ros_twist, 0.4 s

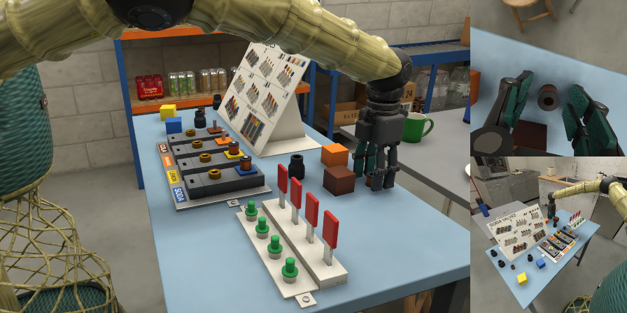R 912 -401 24, 0 0 -100, 4 -100 0, 54. Base. Camera 445 -998 405, 23 88 -42, 96 -27 -4

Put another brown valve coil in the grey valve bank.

twist: {linear: {x: 0.000, y: -0.001, z: 0.001}, angular: {x: 0.00, y: 0.00, z: 0.00}}
gripper: {position: 0.000}
cmd_vel: {linear: {x: 0.000, y: 0.000}, angular: {z: 0.000}}
